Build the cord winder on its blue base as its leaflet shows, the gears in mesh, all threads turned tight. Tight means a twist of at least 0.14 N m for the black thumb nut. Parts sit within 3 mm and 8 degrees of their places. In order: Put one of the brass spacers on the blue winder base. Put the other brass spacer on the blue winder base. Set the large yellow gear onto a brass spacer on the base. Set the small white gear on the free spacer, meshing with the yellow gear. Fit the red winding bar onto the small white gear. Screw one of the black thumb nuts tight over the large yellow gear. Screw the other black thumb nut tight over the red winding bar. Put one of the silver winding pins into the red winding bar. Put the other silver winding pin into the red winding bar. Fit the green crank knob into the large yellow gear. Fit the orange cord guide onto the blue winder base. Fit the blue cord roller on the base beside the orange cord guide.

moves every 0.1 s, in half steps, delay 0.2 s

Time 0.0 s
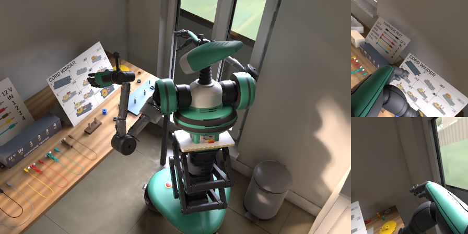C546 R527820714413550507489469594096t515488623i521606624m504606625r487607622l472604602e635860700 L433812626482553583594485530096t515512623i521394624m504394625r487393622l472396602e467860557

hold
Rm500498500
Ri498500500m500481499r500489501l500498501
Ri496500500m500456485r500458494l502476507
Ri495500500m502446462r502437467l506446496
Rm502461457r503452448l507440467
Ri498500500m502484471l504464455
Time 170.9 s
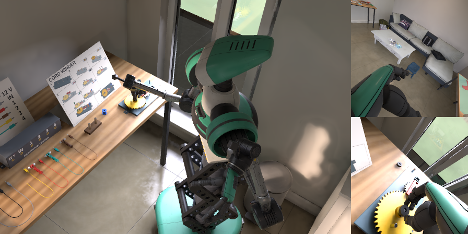C546 R473883664500600499545501589013t509530624i523559624m506556622r489543556l478542551e545844621 L541757418417553485473485595096t515512623i521394624m504394625r487393622l472396602e608805439

R498492507502480499500t500499500i500501500m500502500
R499488504502462499500t501500500i500503500m500503500
R499484504502432499500t501501500i500504500m500503500
R501484504503404501500t502498500i500507501m500506501r500499501l500499501e597488550
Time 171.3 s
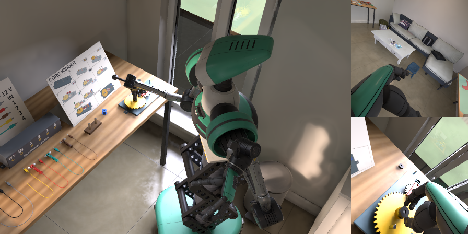C546 R473882665500600500529500596020t507525624i523561625m506559622r489543556l478542551e549844622 L541757419417553485473485595096t515512623i521394624m504394625r487393622l472396602e608805439

R501488502503388501500t505498500i501506501m500507502r500500503l500500503e612474564
R500492500500384500500t506499500i501505500m500506502r500499504l500499504e610460571
R498494501500384500500m500504502r501497505l502497504e599444576
R498496501501384502500t502501500m500503501r501498504l501498505
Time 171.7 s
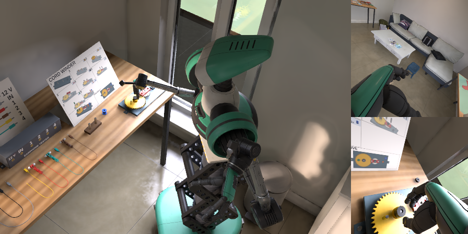C546 R473881666501600500456500590028t513524624i524568625m506566624r490542560l478541554e568840634 L541757419416553485473485595096t515512623i521394624m504394625r487393622l472396602e608805439

R497494499503384501500t501501500r500499503
R497494499503386501500t501501500r500500502l500500502
R497496499501392502500r500500502l500500501
R498498501499398503500r500500502
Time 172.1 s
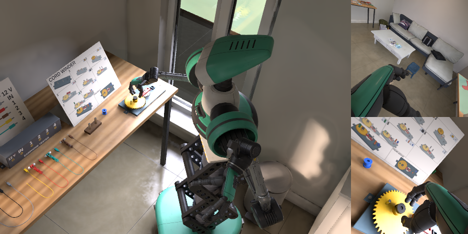C546 R474881665501600501405501532029t515525624i524568625m506569625r490540564l478539559e581824653 L541757419416553485473485595096t515512623i521394624m504394625r487393622l472396602e608805439

R498498501501404502500e470394586
R497498503501410502500l501500501e456428559
R498500501500410500500
R498500501500404500500
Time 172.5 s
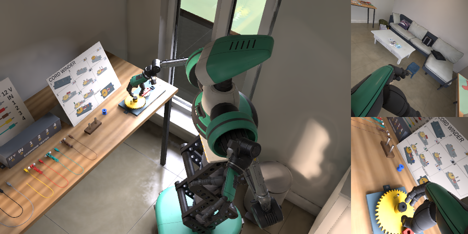C546 R474881665501600501403501475029t515525624i524569625m506569625r490540565l479539559e576805669 L541757419417553485473485595096t515512623i521394624m504394625r487393622l472396602e608805439

R497502497500396500500
R497502497500398500500
R497502497500406500500
R497504499500426500500
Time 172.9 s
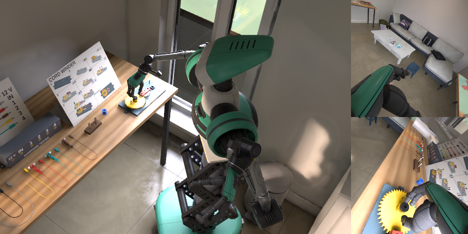C546 R473881665500600501440501420029t515525624i524569625m506569625r490540566l479539560e563805672 L541757419416553485473485595096t515512623i521394624m504394625r487393622l472396602e608805439

R499508498500446500500
R501512497500470500500
R501512497
R500510500
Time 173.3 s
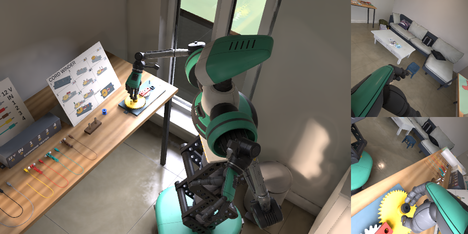C546 R473882665499600500477500403029t515525624i524569625m506569625r490540566l479539560e551805672 L541757419417553485473485595096t515512623i521394624m504394625r487393622l472396602e608805439

hold
hold
hold
R501502496500502500500t500504500i500496500m501500500
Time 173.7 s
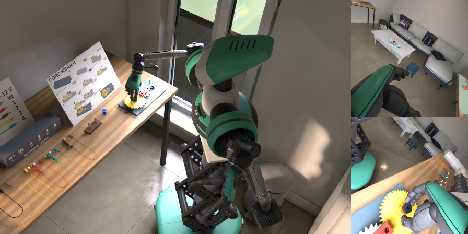C546 R473883665500600500477500403029t515525624i524569625m506569625r490540566l479539560e551806671 L541757419417553485473485595096t515512623i521394624m504394625r487393622l472396602e608805439

R500502494m501500500
R500502494500504500500t500504500i500496500m500501500
R499500498500506500500t500504500i500496500m499500500
R500500500500508500500t500504500i500496500
R498498501500508500500i500498500
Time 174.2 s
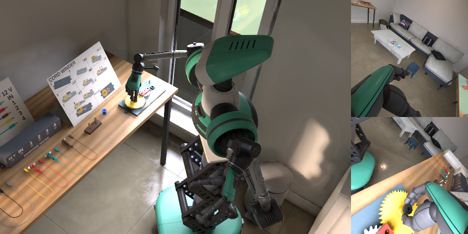C546 R473884664500600500474500403022t515530624i524564625m506570625r490540566l479539560e552806671 L541757419417553485473485595096t515512623i521394624m504394625r487393622l472396602e608805439

R500498500500510500500t500502499i499498499m500498499
R500500500500514500500t501507498i499496499m500496499r500501498l500500498
R500500500500520500500t501511496i499494498m500495498r500500497l500500497e518494503
R500498500500528500500i499494498m500496499r500500497
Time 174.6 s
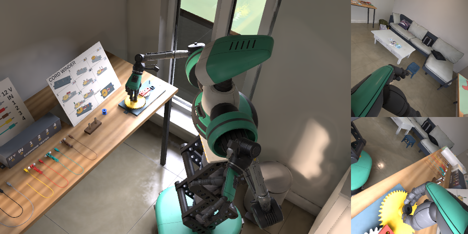C546 R473884664500600500469500405020t515531624i524563625m506568625r490540566l479539560e554806672 L541757419417553485473485595096t515512623i521394624m504394625r487393622l472396602e608805439

R500498500500544500500t502511497i499493498m500496499r500500497l501500497
R500498500498562501500t502509498r500500497
R501496502501582502500i498494498r500500497l501501498
R501496504501594502500r500500497l500500498
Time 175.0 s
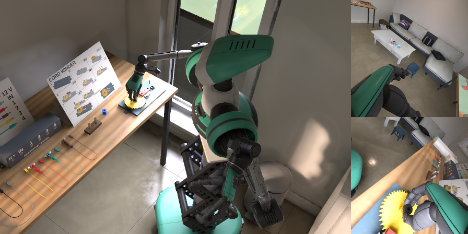C546 R473884664500600500442500419018t515532624i525562625m506567624r490540561l479539555e561805672 L541757419417553485473485595096t515512623i521394624m504394625r487393622l472396602e608805439

R501496502500596500500t501510497i498493498l500500498e566496489
R501498502498592501500t501511497i498490497m500494498r500501498l500500498e561532467
R501498502499592503500t501512496i498489497m500493498l500501498
R501496504499594503500t501513496r499501499e547586425
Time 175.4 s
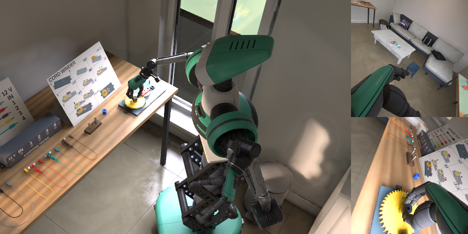C546 R473884663501600500407501463018t516533624i524564625m506567625r491540558l479540553e574807669 L541757418417553485473485595096t515512623i521394624m504394625r487393622l472396602e608805439

R502498506500598500500r499501499l500501499
R504500505500604500500l500501499
R504500507501610497500i498488496r500501499
R506502506499612498500
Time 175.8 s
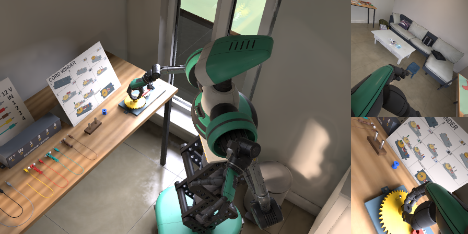C546 R473884663500600499404500527017t517533624i524564626m506566625r490541557l478541551e581826651 L541757418417553485473485595096t515512623i521394624m504394625r487393622l472396602e608805439

R506502506499614498500t497513495r500502499l500501500e431574401
R506502506501614496500e413556415
R506504506500612494500e402538440
R508504506501604496500t496516495i497490497m500498499e403524456
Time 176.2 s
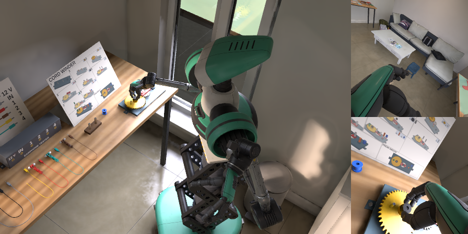C546 R472884663498600499450500586017t518532624i525563625m506564624r490543556l478542551e570841630 L541757418417553485473485595096t515512623i521394624m504394625r487393622l472396602e608805439

R510504505499592496500e417510484
R510502505499572496500t496517495i498493498e432502493
R510504505498550494500e450500496
R512504504500528494500
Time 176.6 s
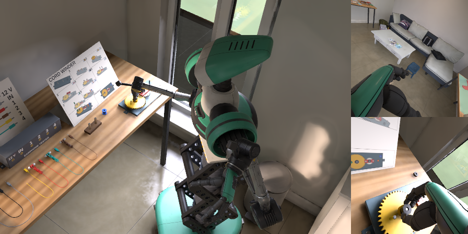C546 R472883664497600500520500598018t516530624i524561625m506563624r490543556l478542551e553844624 L541757418417553485473485595096t515512623i521394624m504394625r487393622l472396602e608805439

hold
hold
hold
R504502501499498496500t499514496i499496499m500499500
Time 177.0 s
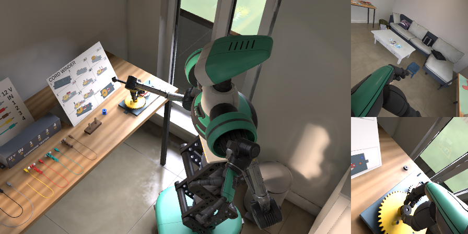C546 R472883664498600501532500595018t515529625i524560625m506563624r490543556l478542551e549844623 L541757418417553485473485595096t515512623i521394624m504394625r487393622l472396602e608805439

R497498499499494496500t500505499i500499500m500499500
R497494499499480498500t500499500i500501500m500501500
R500490500499460498500t500498500i500501500
R502486499499428498500t500498500i500502500m500502500
R502486499501398497500t500499500i500503500m500503500e601476561
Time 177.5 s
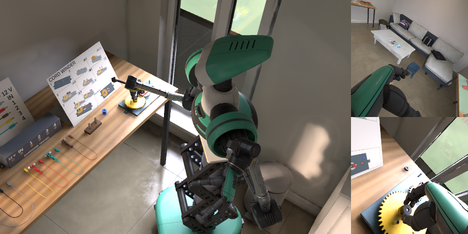C546 R471882664499600501520500598021t516527625i525561625m506564624r490543556l478542551e552844625 L541757419416553485473485595096t515512623i521394624m504394625r487393622l472396602e608805439

R504492499502380499500t500498500i500503500m500503500e615458578
R503496497500376500500i500505500r500499502l500499501e609440586
R503498497500376500500m500501501r500498506l501498505
R501498497500378500500i499503500m500501501r500499504l500499503
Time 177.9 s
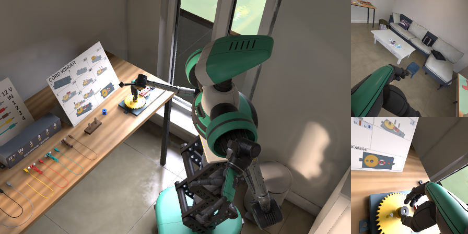C546 R472881664500600501447499585027t516525625i525566625m506567624r490543556l478542551e572837639 L541757419416553485473485595096t515512623i521394624m504394625r487393622l472396602e608805439

R501500497500380500500r500498506l501499505
R499498498500386500500l501499504
R500498500501394502500
R500500500500406500500r500500502l500500502e464392582
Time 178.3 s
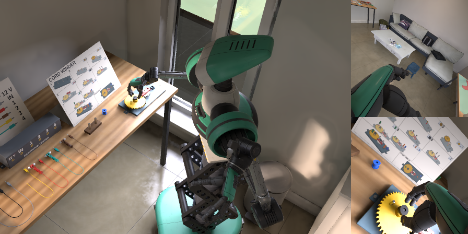C546 R472881663501600501404500529029t515524625i524568625m506568625r490541563l479540556e580817660 L541757419416553485473485595096t515512623i521394624m504394625r487393622l472396602e608805439

R501504502500426500500l500500501e463440546
R501508502500446500500e475490513
R500514500500468500500e487514498
R500514500
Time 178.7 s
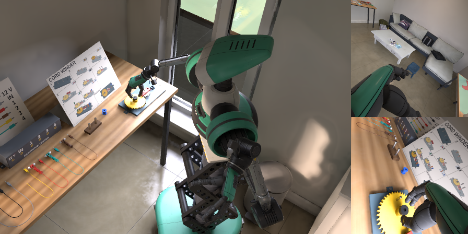C546 R473882664500600501406500467029t515524625i524568625m506568625r490540566l479539559e574804670 L541757419417553485473485595096t515512623i521394624m504394625r487393622l472396602e608805439

R502512499
hold
hold
hold
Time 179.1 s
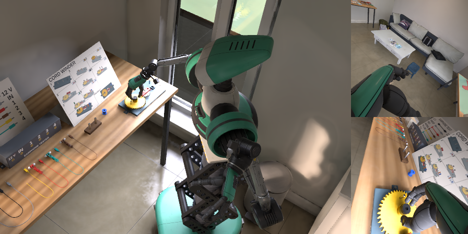C546 R473884663500600501408500462029t515524625i524568625m506568625r490540566l479539559e573805670 L541757419417553485473485595096t515512623i521394624m504394625r487393622l472396602e608805439

R501502497t500506499i500496500m500496500
R501506496498502501500
R501506496498504501500t499506500i500496500m500496500
R501502497500506500500i500495500m500501500
R502500499500506500500t500498500
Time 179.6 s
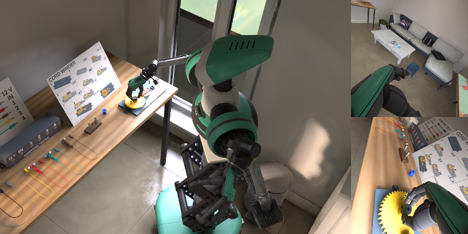C546 R473885663500600500407500463021t515529624i524565625m506565625r490540566l479539559e573806670 L541757419417553485473485595096t515512623i521394624m504394625r487393622l472396602e608805439

R500500500500508500500t501505498i500498499m500497499
R500500500500510500500t502515496i499495498m500491498r500500498l500500498
R500500500500514500500t502516496i499493498r500500497
R500500500500520500500t502518495i498492498m500492497r500500497l501500497
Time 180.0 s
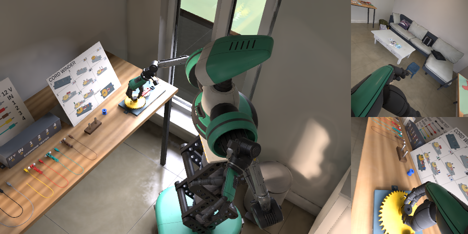C546 R473885663500600500405500468018t515530624i524563625m506565625r490540565l479539559e574806669 L541757419417553485473485595096t515512623i521394624m504394625r487393622l472396602e608805439

R499500498500528500500t502518494i498491497m499491496r500500497
R499500498500544500500r500500497l501501498
R499500498498562501500r500500497l500500498
R500502500498584501500t503519493r500500497l500500498
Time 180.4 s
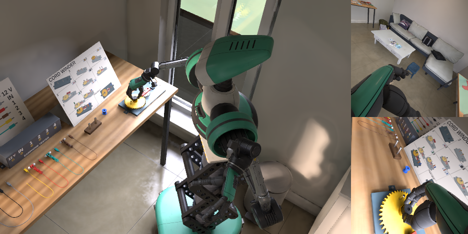C546 R473885663500600501401500488017t515531624i524562625m506564625r490540561l479540555e577809667 L541757419417553485473485595096t515512623i521394624m504394625r487393622l472396602e608805439

R500502500497600499500t503522492i498490497m500489496l500500498
R500502500499608498500t503524491i498488496m500488495r500501498l500501498
R500502500499608498500t502525490i498487495m500487495l500501498e459594391
R500502500499602498500r500501499
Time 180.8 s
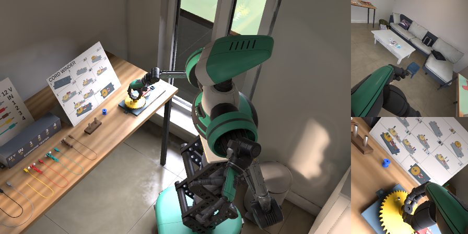C546 R472885662500600500418500557016t515532624i524563625m505564625r490541558l479541552e579829648 L541757418417553485473485595096t515512623i521394624m504394625r487393622l472396602e608805439

R501502502499592498500r500501499l500501499
R501502502499570498500
R501502502501550497500t503522492i498490497m500489496r499501499e456520468
R503502501501528497500t505524491i498489497m500488495r499501499
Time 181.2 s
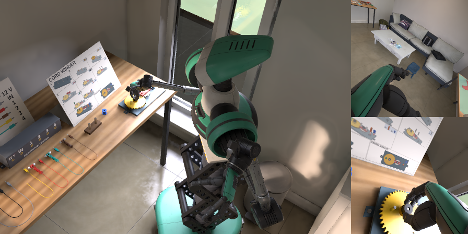C546 R471884663499600500459500591016t512532624i524562625m506564625r490542557l478542551e569841631 L541757418417553485473485595096t515512623i521394624m504394625r487393622l472396602e608805439

Rt507525490i497488496m500487494
Rr500501499
Rt508525490m499486494
hold
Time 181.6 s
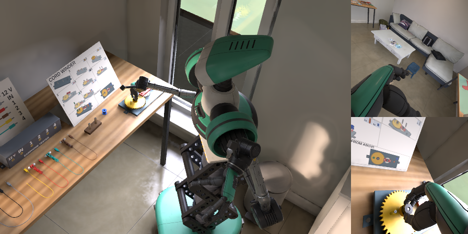C546 R471884663499600501470499595016t512532624i524562625m507565625r490542556l478542551e565842629 L541757418417553485473485595096t515512623i521394624m504394625r487393622l472396602e608805439

R503502503499504498500
R503502503498510501500
R503502503498518501500
R503502503499522498500
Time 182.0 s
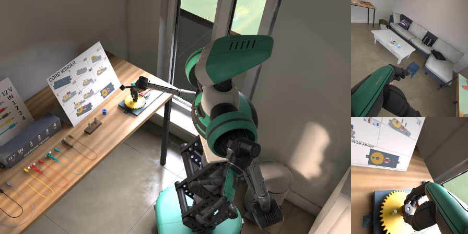C546 R471884663499600501473499596016t512532624i524562625m506564625r490543556l478542551e564843629 L541757418417553485473485595096t515512623i521394624m504394625r487393622l472396602e608805439

R503502503499524498500t509526490
R503502503499522498500
R503502503499516498500
hold
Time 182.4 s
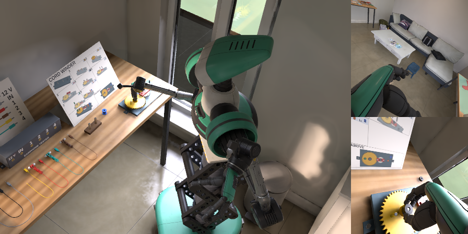C546 R471884663499600500488500599016t511532624i524561625m506564625r490543556l478542551e560844626 L541757418417553485473485595096t515512623i521394624m504394625r487393622l472396602e608805439

Rt511526489
hold
hold
R503502503500508500500
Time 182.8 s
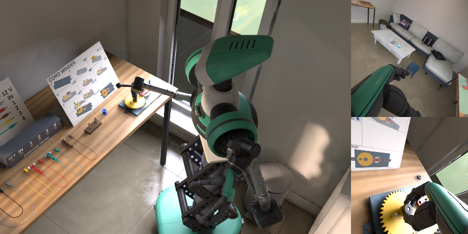C546 R471884663500600501491499600016t511532624i524561625m506564625r490543556l478542551e559844625 L541757418417553485473485595096t515512623i521394624m504394625r487393622l472396602e608805439

R503502503500516500500
R503502503500522500500
R503502503497524499500t512527489
R503502501497524499500e477500499
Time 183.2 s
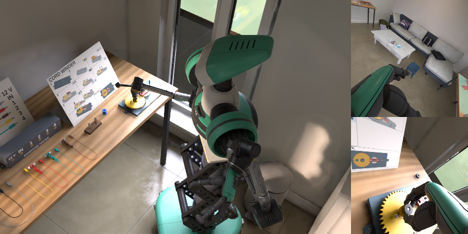C546 R471884663499600501499499600016t512532623i524561625m506564625r490543556l478542551e557845624 L541757418417553485473485595096t515512623i521394624m504394625r487393622l472396602e608805439

R503502501499520498500
R503502501500512500500e490498508
hold
Rt514527489i497487495
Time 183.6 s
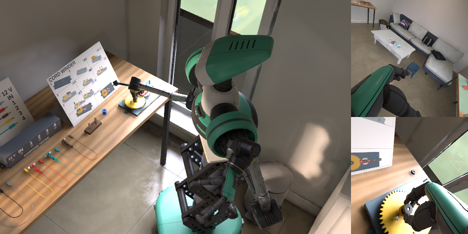C546 R471884663500600501512499599016t511532623i524562625m506564625r490543556l478542551e553845623 L541757419417553485473485595096t515512623i521394624m504394625r487393622l472396602e608805439

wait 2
R501502502499510498500
R501502502499518498500
R501502502500524500500t515527489
R501502502500524500500
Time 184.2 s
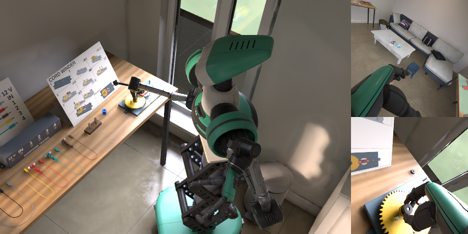C546 R471884663500600501516499599016t511531624i524562625m506563624r490543556l478542551e552845623 L541757418416553485473485595096t515512623i521394624m504394625r487393622l472396602e608805439

R501502502500524500500
R501502502500522500500
hold
Rt505526490i498490497
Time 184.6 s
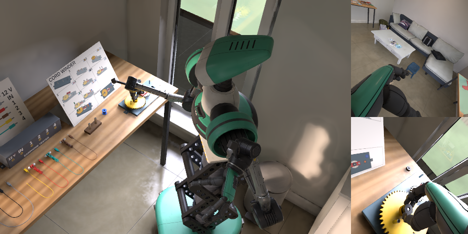C546 R471884664500600501530499595015t520532624i523560624m506563624r490543556l478542551e547845621 L541757419417553485473485595096t515512623i521394624m504394625r487393622l472396602e608805439

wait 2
Rt504526490
R504500499t502513495i499495498m500493497
R504496499497500499500t501500500i500501500m500499500
R504492499499490498500t501499500m500501500
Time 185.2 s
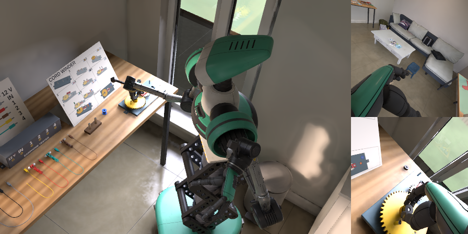C546 R471884664500600501533499594016t519532624i524560625m506564625r490543556l478542551e547845621 L541757419417553485473485595096t515512623i521394624m504394625r487393622l472396602e608805439

R504488499500474500500t501499500i500501500m500501500
R502486499501450502500t500499500i500502500m500502500
R502486499501426502500t499498500i500502500m500503500e578492544
R502488499501408502500t498495500i500505500m500503500r500499504l501498502e593482557
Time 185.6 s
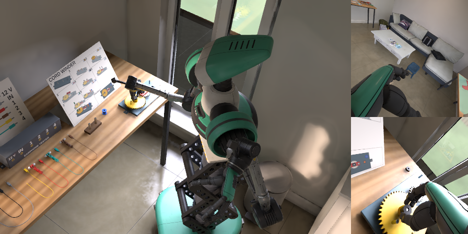C546 R471882664500600500517500599020t520529624i524563625m506566625r490543556l478542551e552845623 L541757419417553485473485595096t515512623i521394624m504394625r487393622l472396602e608805439

R501494497500400500500t497496500l501497503e597470562
R499496498501402502500t497498500r500498507l500498505
R499498498501408502500
R500500500501422502500t498500500i500501500r500500503l501500503
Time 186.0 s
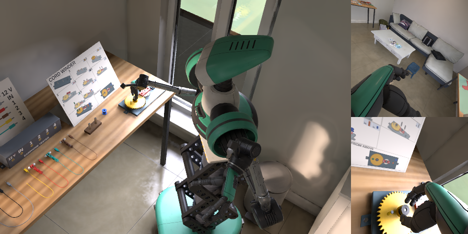C546 R472882663501600500453500588028t517525624i524568625m506569625r490541561l479539554e569839635 L541756419416553485473485595096t515512623i521394624m504394625r487393622l472396602e608805439

R500504500501438502500r500500502l501500502
R500508500501460502500r500500502
R500512500l500500502
R500512500r500500501
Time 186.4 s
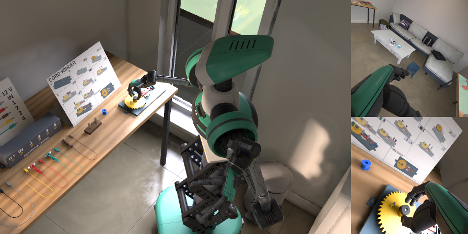C546 R472883663500600501419500559029t515525624i524569625m506569625r490541565l479539558e578832645 L541757419416553485473485595096t515512623i521394624m504394625r487393622l472396602e608805439

R499506498498500501500
hold
hold
hold
